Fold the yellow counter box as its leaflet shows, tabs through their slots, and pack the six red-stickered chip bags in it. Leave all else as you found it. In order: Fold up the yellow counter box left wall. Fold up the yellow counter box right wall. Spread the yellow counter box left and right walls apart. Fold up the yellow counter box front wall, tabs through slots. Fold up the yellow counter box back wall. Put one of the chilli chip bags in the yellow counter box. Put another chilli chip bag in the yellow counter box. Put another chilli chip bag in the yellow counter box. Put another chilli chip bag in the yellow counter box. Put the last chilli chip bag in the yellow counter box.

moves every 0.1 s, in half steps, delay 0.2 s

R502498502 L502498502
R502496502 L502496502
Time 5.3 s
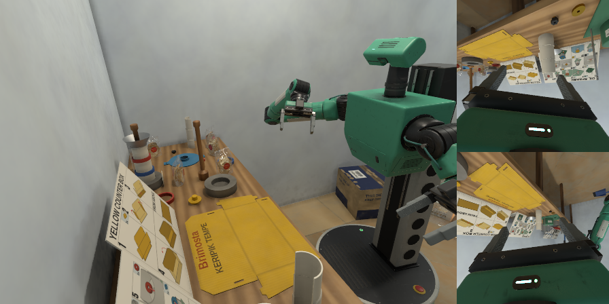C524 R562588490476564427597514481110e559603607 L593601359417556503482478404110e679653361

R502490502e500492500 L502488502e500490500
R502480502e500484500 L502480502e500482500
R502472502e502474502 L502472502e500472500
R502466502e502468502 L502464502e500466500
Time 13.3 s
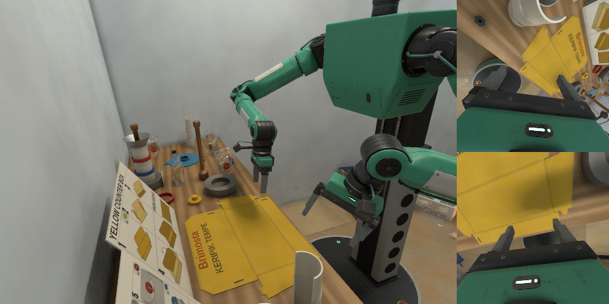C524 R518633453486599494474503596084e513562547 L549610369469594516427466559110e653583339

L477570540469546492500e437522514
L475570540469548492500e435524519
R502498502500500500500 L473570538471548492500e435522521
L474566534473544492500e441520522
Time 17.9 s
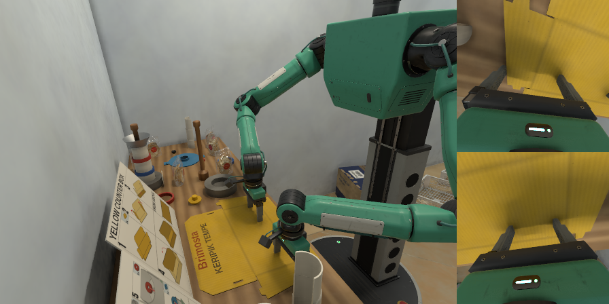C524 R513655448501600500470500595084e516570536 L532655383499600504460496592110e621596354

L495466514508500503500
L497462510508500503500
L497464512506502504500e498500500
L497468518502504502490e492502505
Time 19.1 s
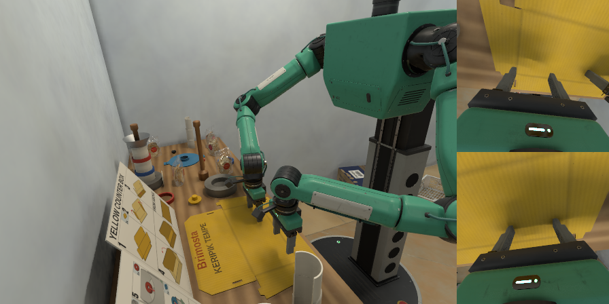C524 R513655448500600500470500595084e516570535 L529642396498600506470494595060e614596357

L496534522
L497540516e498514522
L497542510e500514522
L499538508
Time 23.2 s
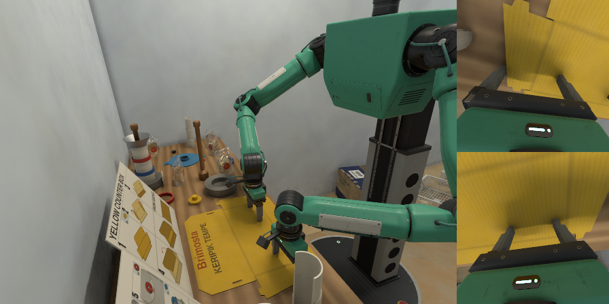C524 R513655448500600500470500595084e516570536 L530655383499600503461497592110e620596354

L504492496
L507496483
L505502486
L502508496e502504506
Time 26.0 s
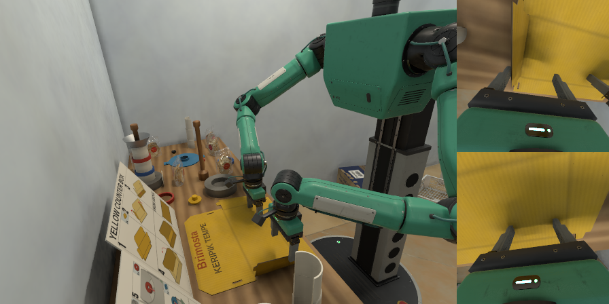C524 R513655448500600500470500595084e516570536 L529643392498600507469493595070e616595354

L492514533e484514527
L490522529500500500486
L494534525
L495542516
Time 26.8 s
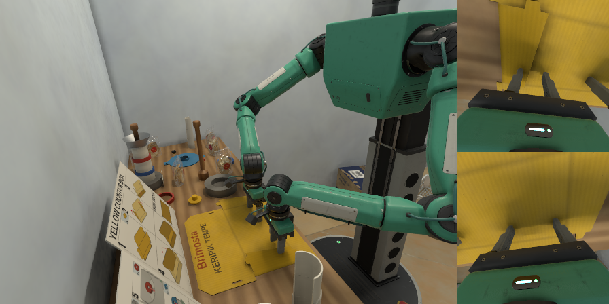C524 R513655448500600500470500595084e516570535 L526653401499600505471495596043e612599361

hold
hold
hold
hold
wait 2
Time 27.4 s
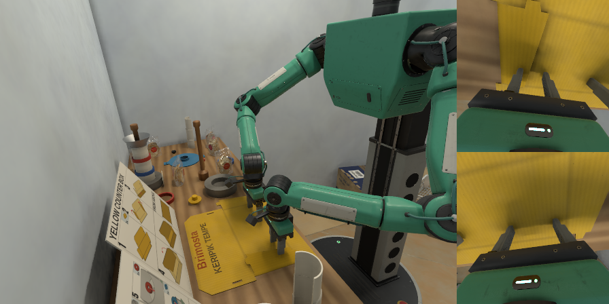C524 R513655448500600500470500595084e516570535 L526653401499600504471496596042e612599361

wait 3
L504490496e508500497
L505466486e509496487
L508450471e510488475
L513452459
L516460449498498500500
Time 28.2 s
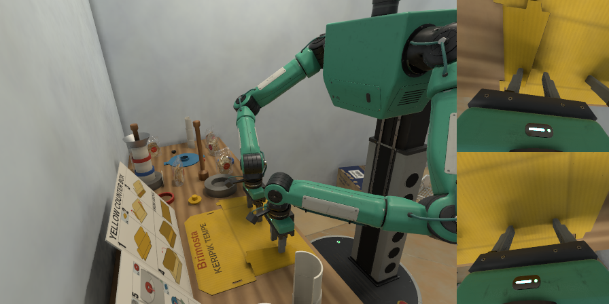C524 R513655448500600500470500595084e516570535 L527648398499600505471495596042e613598359

R500510502 L516462445496496498504
R498492500 L510460465494498498500e498474468
R494472504498502500514 L500462498492500499535e476474478
R483460537496508500500 L487478547494502498500e456488507
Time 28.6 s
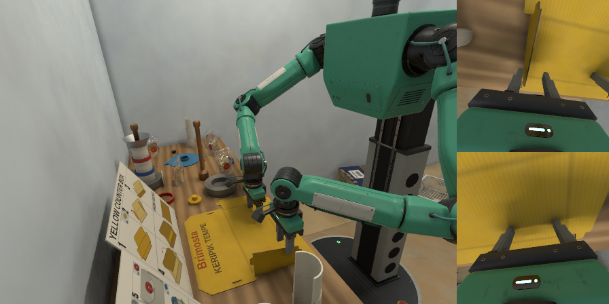C524 R512655448500600500470500595084e516570536 L530639388499600503470497595042e616593351

R471462576494514498521 L480500580498502498540e441494522
R469476594492514499500 L483532575500502500540e454504527
R470492590494512498500 L489560545500502500526e480514527
R480514562498508498500 L497574518
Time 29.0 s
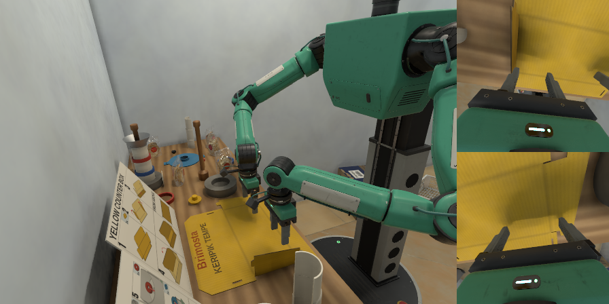C524 R507648460501600496478504597108e515565551 L526639400500600500471500596080e607591353

R490532531 L502570504
R499540512500500500500 L504556498
R500532504 L502540500
R502518502 L502520502
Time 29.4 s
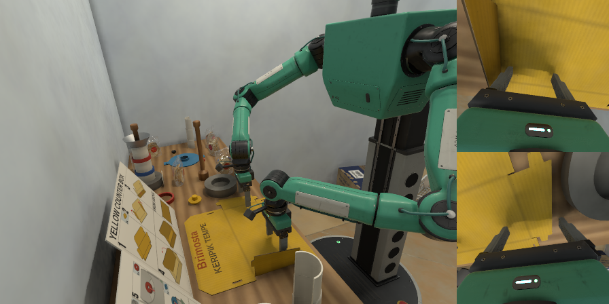C524 R504653469501600495481505598108e518565558 L526654402501600500471500596084e607594357

hold
hold
R505504490 L502514502
R508502477 L502516502
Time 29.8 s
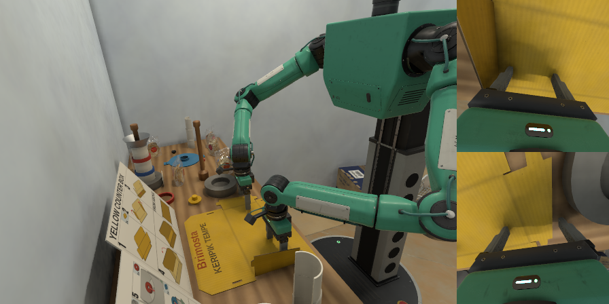C524 R504655469501600495481505598107e518566557 L526655402500600500471500596084e607594357

R510502471
R508502475
R505498486
R505494490
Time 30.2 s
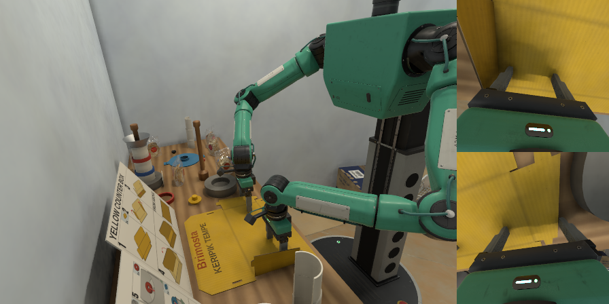C524 R505655466501600496481504598109e518567554 L526655402500600500471500596084e607594357

R505488492
R504486494
R500490506
R495496518
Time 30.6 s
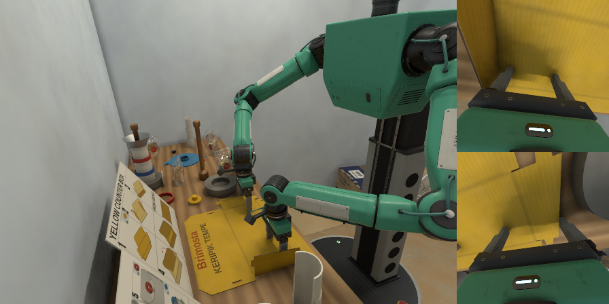C524 R505654466501600496481504598109e517567554 L526655402500600500471500596084e607594357

R495504518
R498510506
R504508494
R505504488
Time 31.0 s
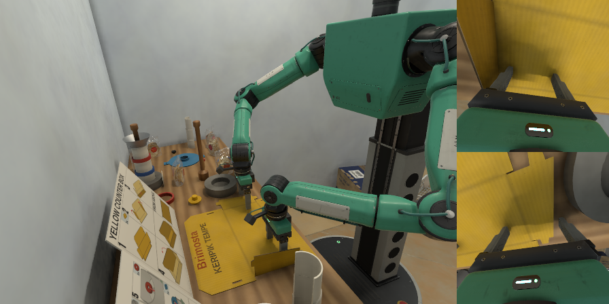C524 R504655468501600495481505598108e518566557 L526655402500600500471500596084e607594357

R507502481
R506500477
R505498484
R503492490
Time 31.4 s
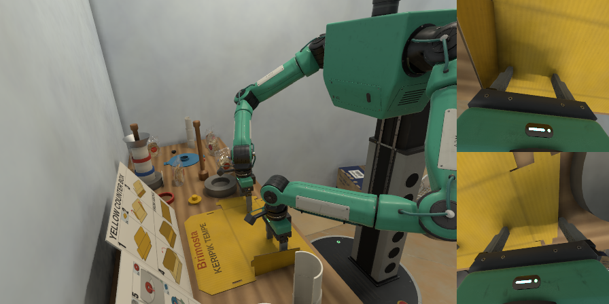C524 R505655466501600496481504598110e518567554 L526655402500600500471500596084e607594357

R505482490
R505474488494500498500
R507466483490498499500
R507462479488498497500
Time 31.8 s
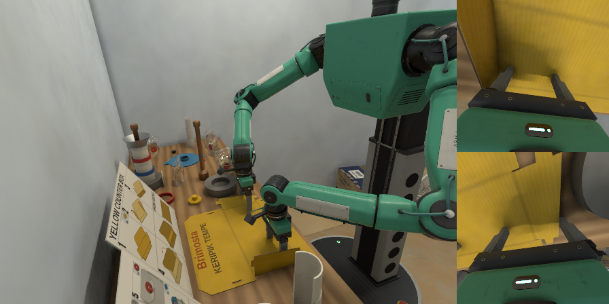C524 R505652466501600495482505598110e517566554 L526655402500600500471500596084e607594357

R510462475490498497500
R512466471494496498490
R514474469498492500500
R514482469500490500480
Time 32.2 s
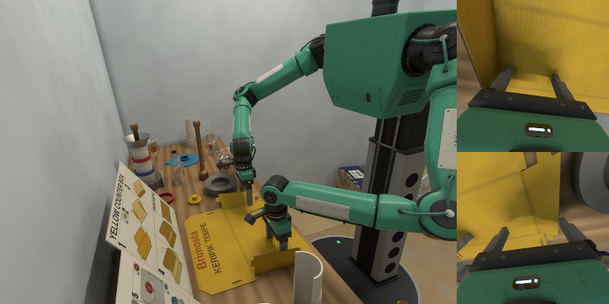C524 R506645463502600491480509598105e516564556 L526655402500600500471500596084e607594357

R512492473502490500500
R512496473502490500485
R512500471502492502500
R512504469502494502486
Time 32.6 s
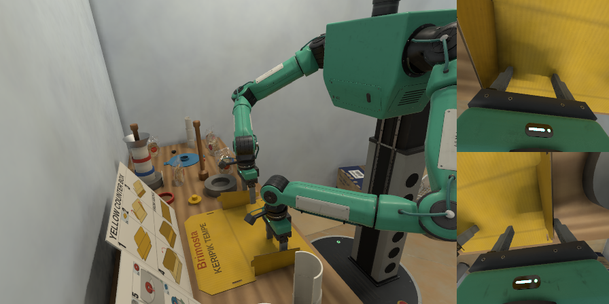C524 R509643457502600494473507596071e514563550 L526655402500600500471500596084e607594357

R512514469
R510522471500500500485
R507534479
R505542484
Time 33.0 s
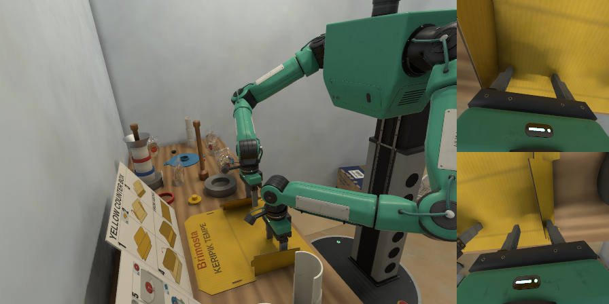C524 R511646451501600495471505596042e514565543 L526655402500600500471500596084e607594357

R503544492
R504540494
R502524498
hold
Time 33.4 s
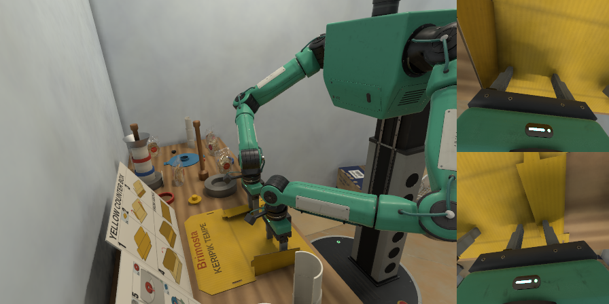C524 R512653448501600495471505596043e516569539 L526655402500600500471500596084e607594357

hold
hold
hold
hold
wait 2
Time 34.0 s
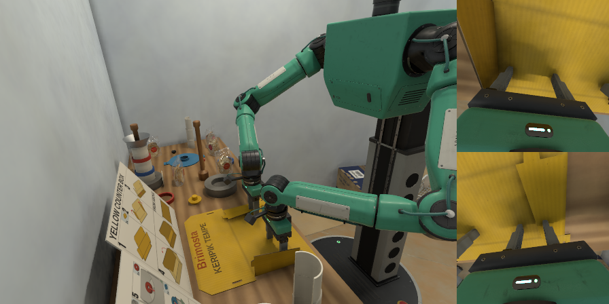C524 R512653448501600496471504596042e516569538 L526655402500600500471500596084e607594358

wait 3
R498488506
R495464514
R490450529
R489454541
R486472553502502500500
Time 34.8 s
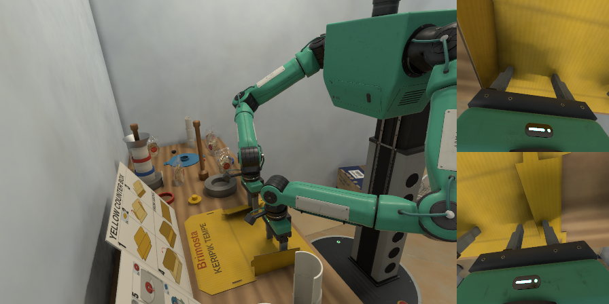C524 R511647451501600495471505596042e515566543 L526655402500600500471500596084e607594357

R482490557504502498500 L502508502
R481510541509502487500 L502474502e500498500
R483520519512500475500 L502434500500500500497e495490490
R484520507514498469500 L501412492500500498500e489480483
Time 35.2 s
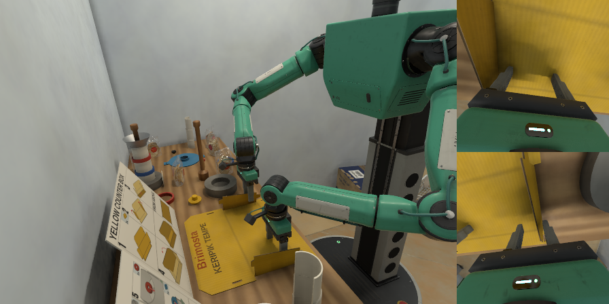C524 R507645462505600498472503596042e514563551 L526654403500600500471500596084e607594357

R486520505512498467500 L503418484502500494487e483478481
R484520505512498467500 L504444470507500483500
R486520505512498471500 L505470454508500471486e469470480
R492512503509498481500 L504486444510500465500e462460477
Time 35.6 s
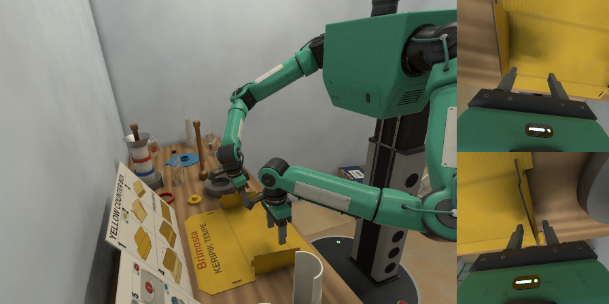C524 R504650463528596507472501596042e514564543 L526638399506600502471500596068e604590353

L504492442510500465489e460452473
L504500450510500469500e460454479
L505510460508500473500e463462487
L504532474e471470490
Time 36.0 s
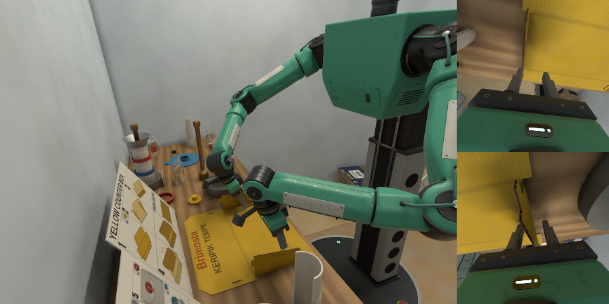C524 R502651463536592511471500596042e514565538 L526636387530595509471500596042e597581348

L501552486e482486499
L502564494
L502564500500500500500
L502542502
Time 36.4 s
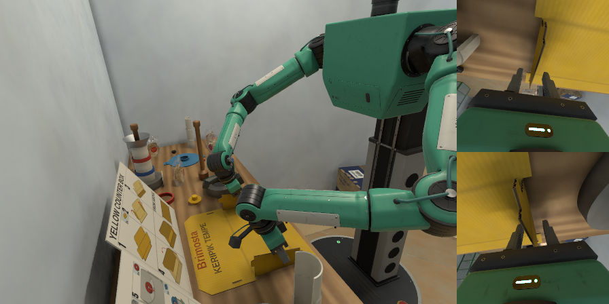C524 R502651463536593511471500596042e514565538 L526646383536593511471499596042e594578347

hold
hold
hold
hold
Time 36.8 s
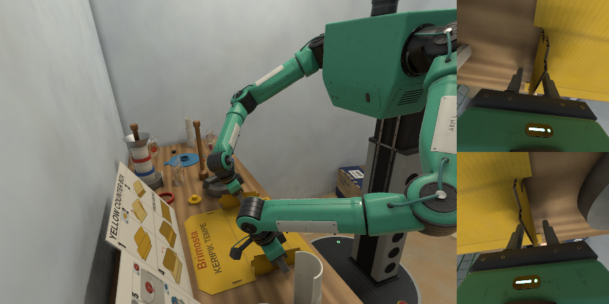C524 R502651463536593511471500596042e514565538 L526652383536592511471500596042e593579349

hold
R502498502 L502498502
hold
hold
L502498502
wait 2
R502498502500500500460 L502498502500500500460
R502498502500500500460 L502498502500500500460
R502498502500500500470 L502498502500500500460
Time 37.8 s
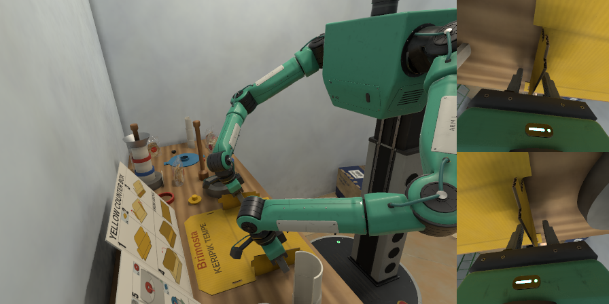C524 R502651463536593511471500596041e514565538 L527651384536593511471500596042e593579349

L502498500498500500478
hold
hold
R502496502497500508500 L502496502499500508500
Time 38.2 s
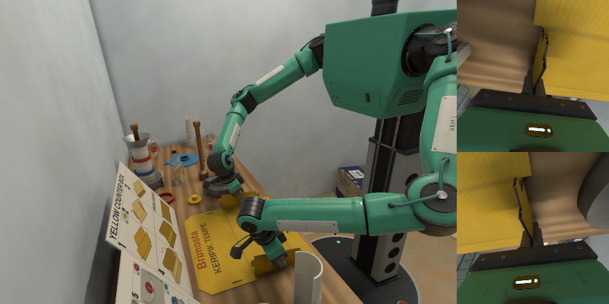C524 R503651463536593511471500596003e514565538 L527651384536593511471500596003e593579349

R504490504494500523500 L504490504494500523500
R506486504490500533500 L508486503490500535500
R508484503489500537500 L510484503489502539500
R510484503489500537500 L512484505489502539500
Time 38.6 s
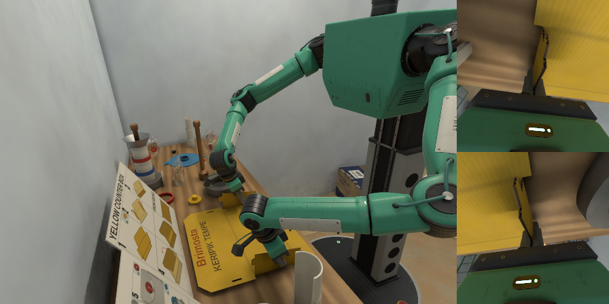C524 R503650463530595509471500596003e514564541 L527650384530595509471500596003e596579347

R512486505489500537500 L512486505489502539500
R512486505487500537500 L514486505489502539500
R514486505487498539500 L514486505489500539500e557502480
R514486505489500539500 L517488507489500539500
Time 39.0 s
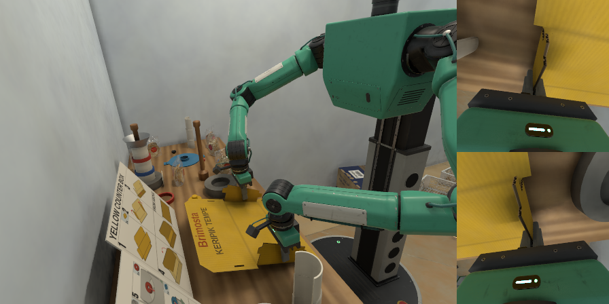C524 R505646464501600501471500596003e514561553 L529647384501600500471500596003e610577338

R516488505489500539500 L517488507489502539500
L510496505494502523500
R498504500502500494500 L498506500502502494500
R486512497508500471500 L488514499508500473500
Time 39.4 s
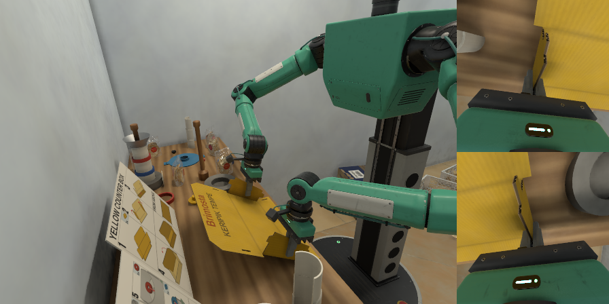C524 R508643465475597493471500596003e516562558 L532644385475597492471500596003e620577335

R482514495510500465500 L484516497510500465500
R486514495510500465500 L488516497510500465500
R490514497510500467500 L490514497510502465500
R492514497512500467500 L492514497510502465500
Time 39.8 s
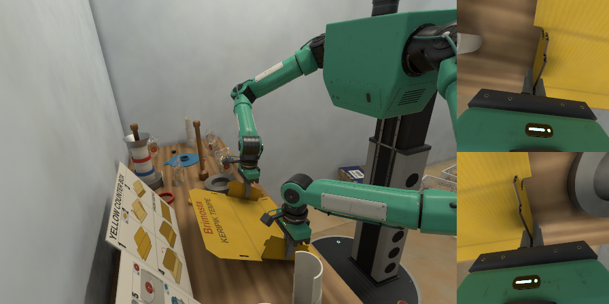C524 R505646464495600498471500596003e514560552 L530646384495600499471500596003e610577338

R492514499512500467500 L492516499510500465500
R492514499510500465500 L494514498510500465500
R494514498510500465500 L494512498509500463500
R494504500512500465500 L496504498510502465500
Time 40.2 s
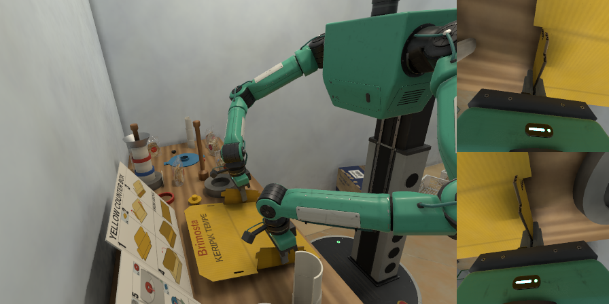C524 R503649464521598507471500596003e513562543 L528650384521598507470500596003e599578344

R494490500512500467500 L496488498510502465500
R494480500512500465500 L496480498511500463500
R492478499511500463500 L494478498511500461500e431484543
R490478499511500463500 L492478497511502461500e427474543
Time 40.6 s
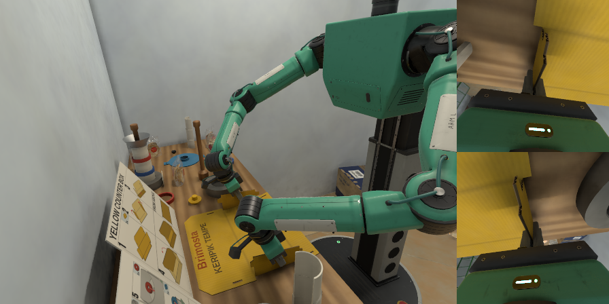C524 R502649463544589513471500596003e513564533 L526649383544589514471500596003e587577351

R490476499511500463500 L490476497511502461500e421470552
L494486498506500477500e448472530
R506506504500500506500 L504504500496500506500e495480486
R516520505494500526500 L514520503492502527500e531490456
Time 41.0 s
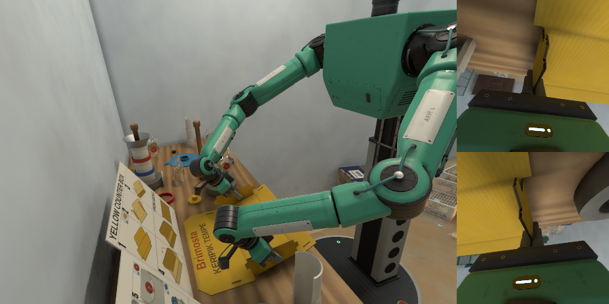C524 R499644462564574519471501596003e514565521 L524644383564574520471500596003e575571358

R519526507490500533500 L520526505490502533500e545498453
R515526507490500533500 L516526505490500533500
R510524505490500533500 L512524505490500535500
R506518504492500527500 L508518503492502527500
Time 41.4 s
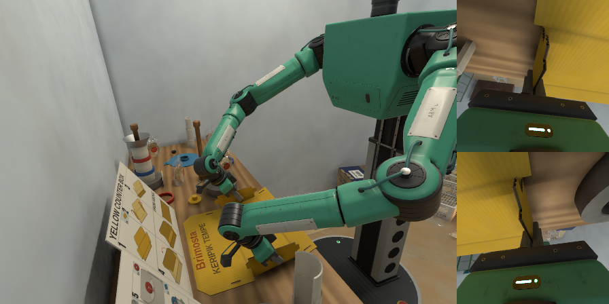C524 R501648463549586515471500596003e513564533 L526648383549586515471500596003e584570348

hold
R502500502 L502500502498502504500
hold
hold
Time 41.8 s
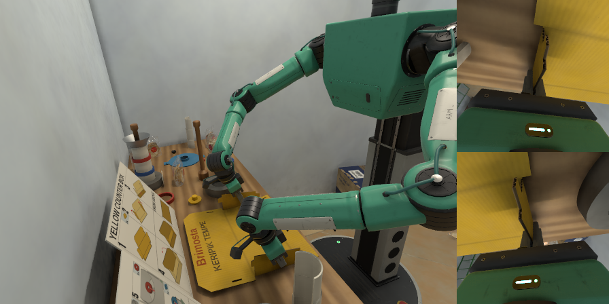C524 R502651463536592511471500596003e513564538 L527651384537592511471500596003e588570344

R502500502500500502523 L502500500500500502523
hold
hold
L500498502
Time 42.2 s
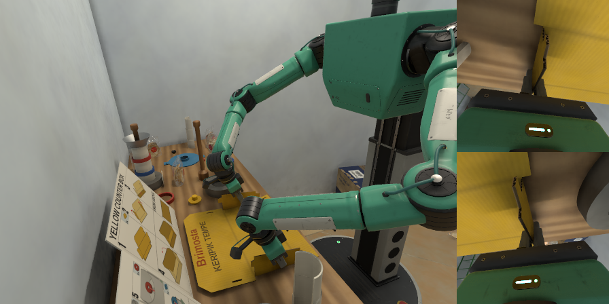C524 R502651463536593511471500596025e513564538 L527652383537592512470500596026e589571344

R500476502498500500503 L500476502500500502503
R500436500 L500434502
R506414496498500502500 L494412506500500498504
R519422487499500508500 L483420517500500494500
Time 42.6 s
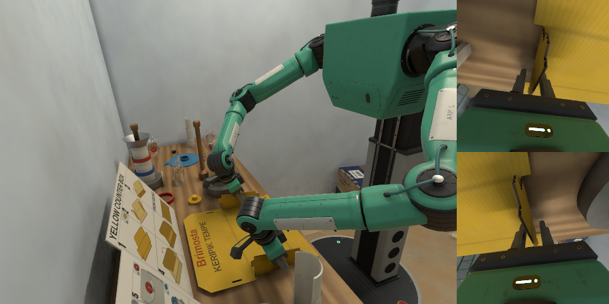C524 R502648463536593511471500596029e512561540 L527648384536593512471499596029e589568342

R536452469497500514493 L466448536503500488506
R555482450494500523500 L446478554505500484500
R568502437490500529486 L445506570505500484515
R574508435490500533500 L459524579503500488500
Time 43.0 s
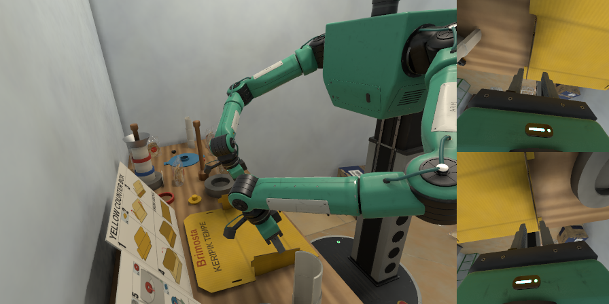C524 R507635459528596509471500596022e510557541 L521634389541590513471500596039e580565347

R576508435490500533495 L478538584502502494517
R575506433490500533500 L492546587
R573506433488500533497 L499556574500500502505
R572506435488498531500 L501562548
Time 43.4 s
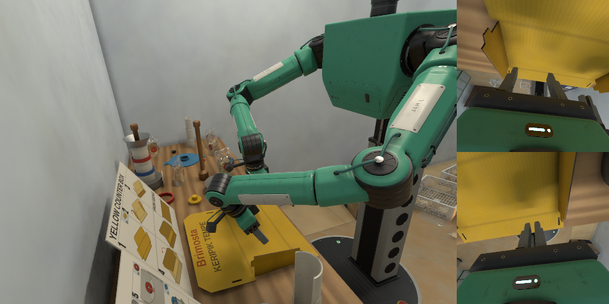C524 R522636445505600502471500596009e511560531 L513640405549586515471500596071e569570363

R570516443492498527495 L502558526
R571530455493500521500 L501546510
R566546471495500512500 L502530502
R559558488
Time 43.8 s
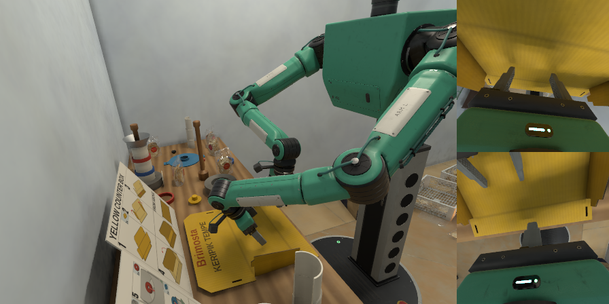C524 R537639431484599495470500596000e515566517 L513653415548586515471500596077e567574372

R540562497
R518554499 L502512500500500500500
R504536500
R500516502
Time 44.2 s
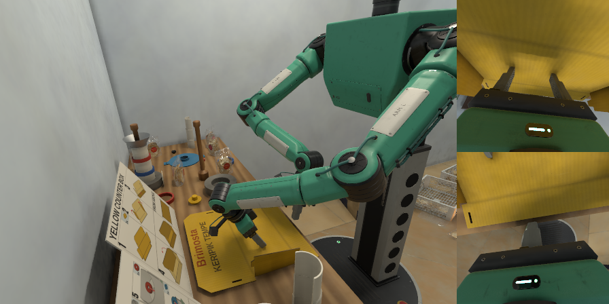C524 R548652429480598494470500596000e521573512 L513654415548586515471500596076e567574373

hold
hold
hold
hold
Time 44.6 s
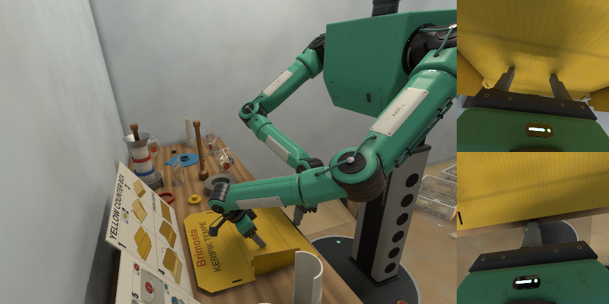C524 R548655429480598494470500596000e521574513 L513654415549586515471500596076e567574373

hold
R498498500
hold
hold
R500500500
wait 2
R492500499 L502516500
R484498497 L502520500
